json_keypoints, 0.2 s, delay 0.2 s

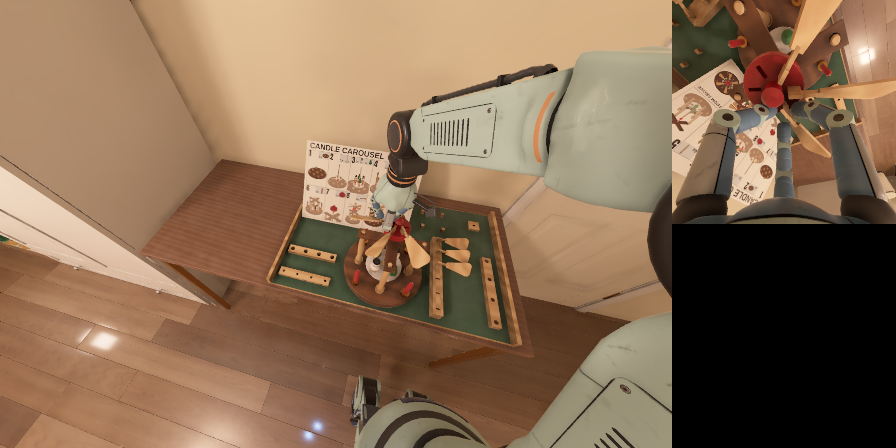R 419 188 286, 7 1 -100, -50 87 -2, 20, tips 0 -18 147, 16 9 146, -15 9 146. Base. Camera 43 228 743, 57 15 -81, 25 -97 0
{"arm": {"points": [411.4, 186.8, 405.4, 429.1, 171.0, 286.1, 409.5, 205.5, 285.2], "thumb": [0.0, -17.8, 146.6], "index": [15.8, 9.1, 146.3], "middle": [-15.2, 8.6, 146.5]}, "base": [0.0, 0.0, 0.000]}

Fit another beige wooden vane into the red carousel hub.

{"arm": {"points": [415.6, 179.9, 445.7, 429.9, 164.4, 326.1, 416.7, 199.9, 325.9], "thumb": [0.0, -17.5, 146.8], "index": [14.8, 8.1, 146.3], "middle": [-14.9, 8.8, 146.5]}, "base": [0.2, 0.0, 0.000]}
